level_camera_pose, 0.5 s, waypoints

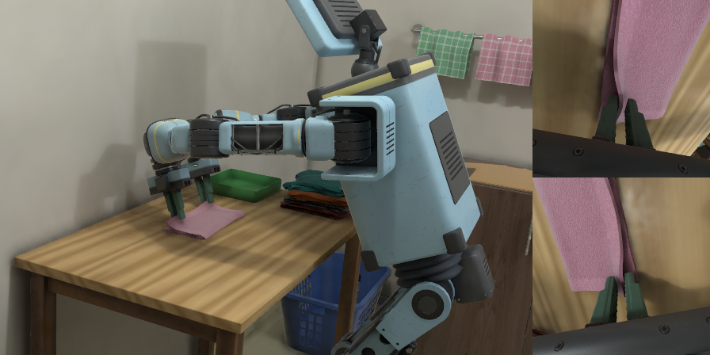R -125 631 2041, 30 91 -29, -83 40 38, 12. L -191 628 1865, 33 91 -26, 84 -40 -37, 12. Base. Camera 1461, 2 26 97, 100 -8 0
R469658760530591471417540538012 L452657716533591474584460463012 B500500500

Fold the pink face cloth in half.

R465656762523594475414532539022 L449655718526594477587467462022
